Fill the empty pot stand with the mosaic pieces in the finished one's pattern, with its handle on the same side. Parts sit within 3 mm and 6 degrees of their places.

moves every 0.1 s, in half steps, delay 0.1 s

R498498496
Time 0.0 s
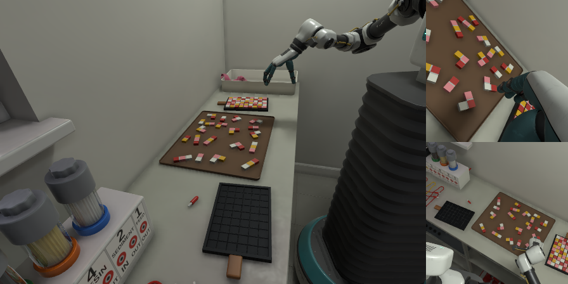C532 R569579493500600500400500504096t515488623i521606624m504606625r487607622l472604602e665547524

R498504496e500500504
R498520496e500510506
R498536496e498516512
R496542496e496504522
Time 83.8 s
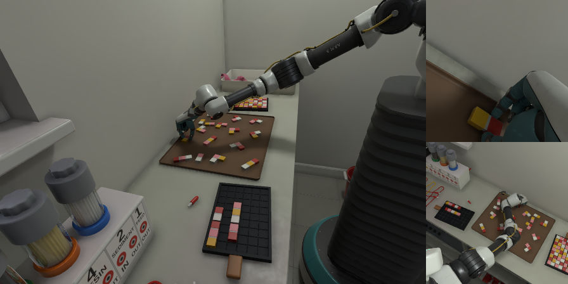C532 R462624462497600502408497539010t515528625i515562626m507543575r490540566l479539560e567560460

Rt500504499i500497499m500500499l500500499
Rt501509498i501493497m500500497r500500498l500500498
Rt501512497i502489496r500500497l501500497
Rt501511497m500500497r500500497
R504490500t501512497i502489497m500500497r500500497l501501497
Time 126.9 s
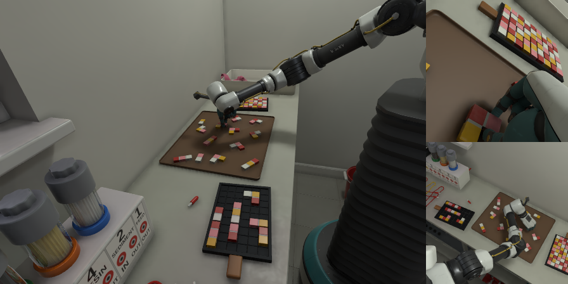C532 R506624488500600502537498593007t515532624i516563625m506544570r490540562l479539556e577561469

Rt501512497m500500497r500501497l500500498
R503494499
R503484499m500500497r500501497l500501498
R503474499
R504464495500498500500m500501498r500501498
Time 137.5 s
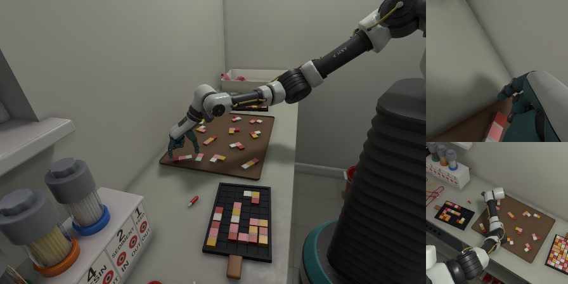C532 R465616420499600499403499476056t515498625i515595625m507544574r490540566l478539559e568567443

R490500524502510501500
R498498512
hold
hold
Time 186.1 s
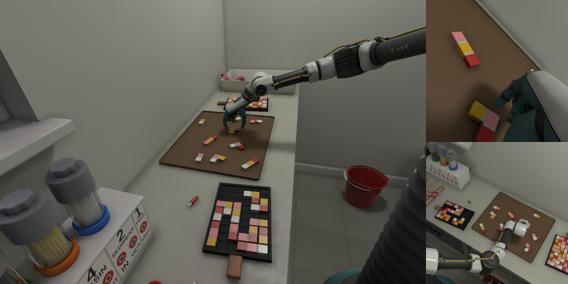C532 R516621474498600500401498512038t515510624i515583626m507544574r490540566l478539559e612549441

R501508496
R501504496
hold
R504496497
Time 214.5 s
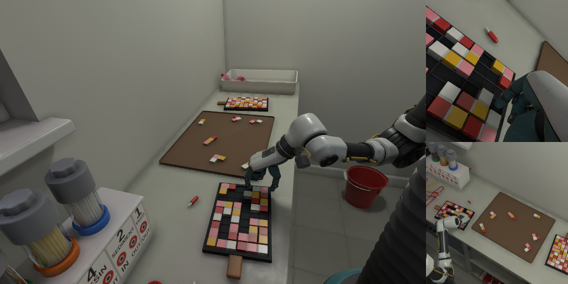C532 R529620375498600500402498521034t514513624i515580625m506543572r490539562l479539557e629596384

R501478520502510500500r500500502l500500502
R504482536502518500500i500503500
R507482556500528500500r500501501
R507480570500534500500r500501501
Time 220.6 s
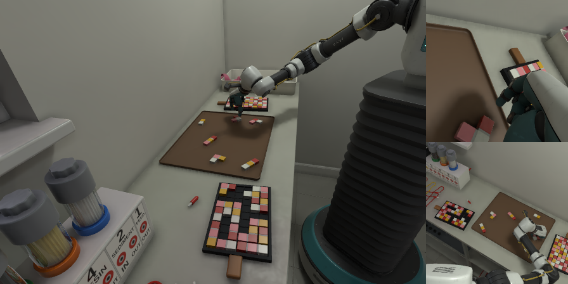C532 R521616505499600502459498591038t515510624i515584625m506543574r490540566l479539560e605564516

hold
hold
hold
R506508501
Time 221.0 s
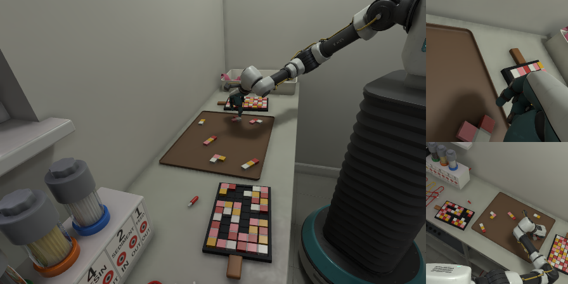C532 R521616504500600502459498591038t515510624i515584625m506543574r490540566l479539560e605564515

R508518499
R508524499
R504522499
R502518498
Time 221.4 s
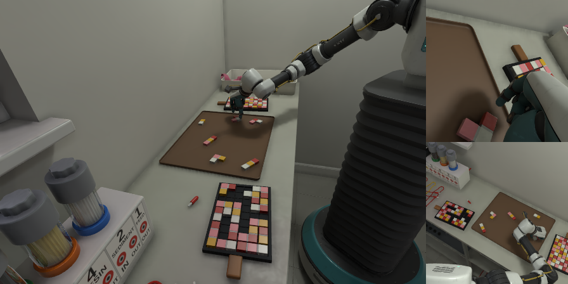C532 R522620504500600502459498591038t515510624i515584625m506543574r490540566l479539560e606566514

R502516498
R500510498
R500506498
hold
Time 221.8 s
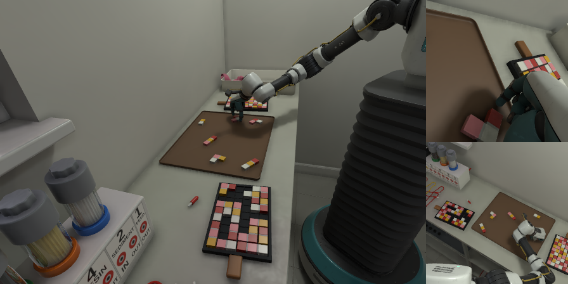C532 R522623504500600502459498591038t515510624i515584625m506543574r490540566l479539560e607569512

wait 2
Rt500505500i500495500
hold
Rt500505500i500495500
Rt500504500i500495500
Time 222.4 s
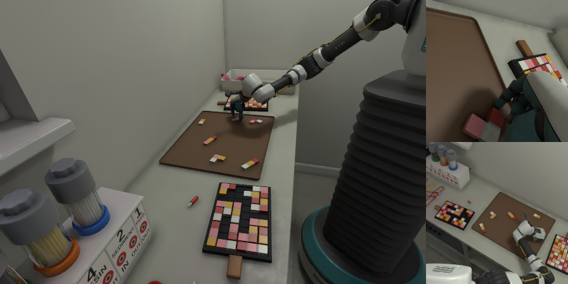C532 R522624504500600502459498591033t514513624i515580625m506543574r490540566l479539560e607570512

Rt500504500i500495500
Ri500495500
Rt501500500i501499500
Rt501504500i501495499r500500499l500500499
Rt501509499i501491498m500500497r500500497l500500497
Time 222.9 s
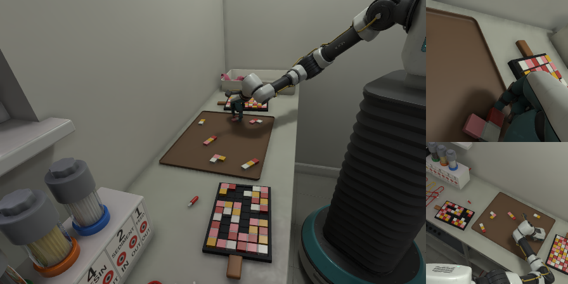C532 R522624504500600502459498591028t515516624i515576626m506543574r490540566l479539560e607570512

Rt501512498i501489498l501500497
R502490498m500500497r500500497
R502480498t501512498i501489498m500500497r500500497l501501498
R500470498m500500497l501500498
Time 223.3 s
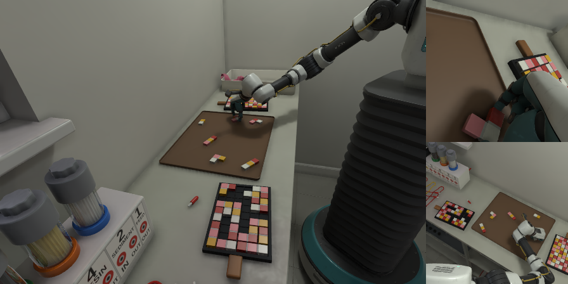C532 R522624504500600502459498591026t515517624i515574625m506543571r490540563l479539557e607569512

R501464494500498500500m500500497r500500497l500500498
R501466484500492500500m500500497r500500497l500500498
R501474472498484500500
R498480455500476500500t500512498m500500497r500501497l500501498
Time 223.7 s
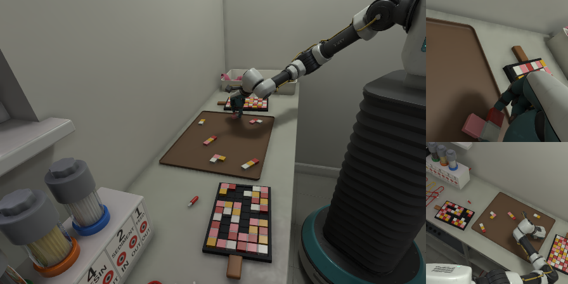C532 R521618503499600502457498590026t515518624i515574625m506543567r490540560l479540554e606565515

R497484438500466500500
R496486428500460500500
R497488426500458500500m500501498r499501499l500501499
R497488426500460502500
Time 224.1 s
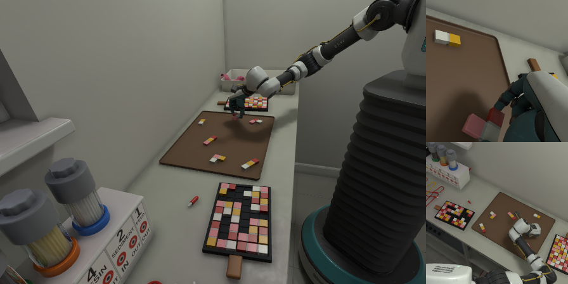C532 R521615492499600501439498579026t515518624i515574625m507543564r491541557l479541552e607568513

R497488426498460502500
R497488426498458500500m500501499r500502499l500500499
R495488426500458500500
R497490426500460500500
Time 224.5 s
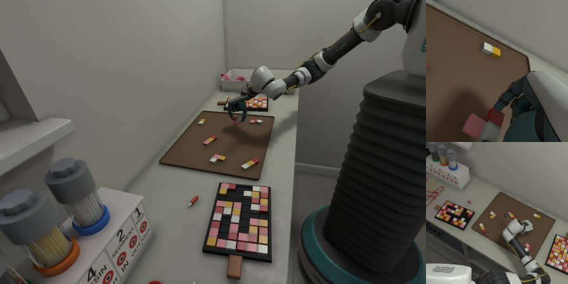C532 R520613478499600500419499559027t515518624i515574625m507545563r490542556l478542551e609574507

R497490424500458500500
R497490426500458500500
R497490426500460502500
R497492426498458502500
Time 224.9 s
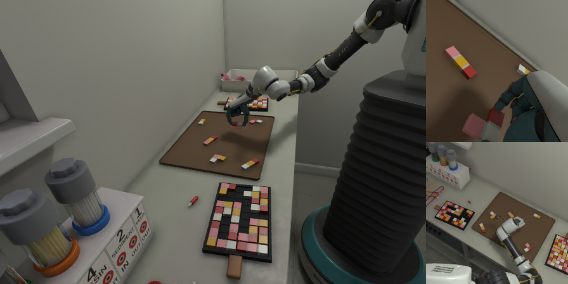C532 R519612463499600501406499533027t515518624i515574625m506545562r490543556l478541551e610581498

R497494426498458500500
R497494426498458500500
R497496426500460500500
R497498426500460500500
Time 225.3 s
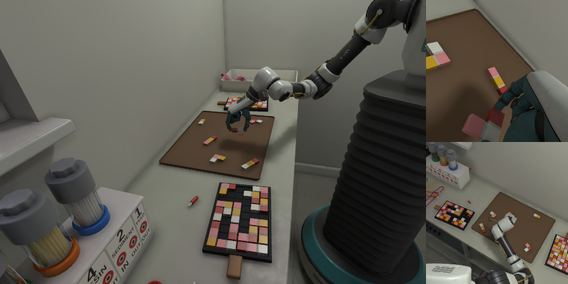C532 R518611448498600499400499505027t515518624i515574625m506545562r490543556l478541551e609585489

R497496426500458500500
R497498426498458500500
R497498426498458500500
R497500426498458502500
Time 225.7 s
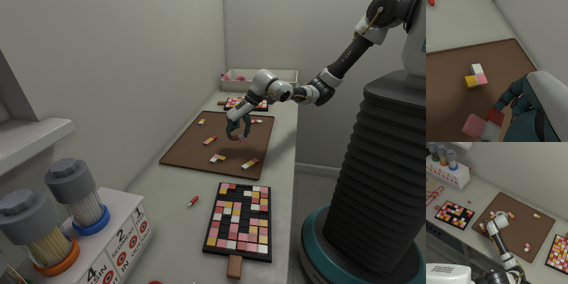C532 R517611434499600499403499476027t515518624i515574625m506545562r490543556l478541551e607588478

R497500426500458502500
R499502427500460500500
R497502426500460500500
R497502426500458500500
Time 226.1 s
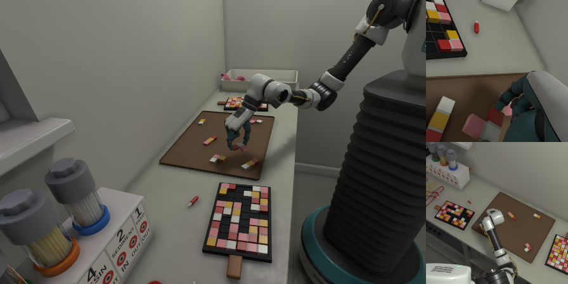C532 R516612419499600498414499450027t515518624i515574625m506545562r490543556l478541551e604588467

R497502426498458500500
R498504429498458500500
R498506429500460500500
R498506429500460502500
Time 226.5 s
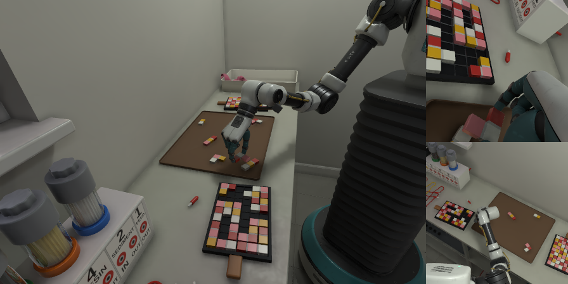C532 R515613404501600498432499427027t515518624i515574625m506545562r490543556l478541551e600586455

R499504427500460502500
R498506429498458500500
R499506427500458500500
R499506435500462500500
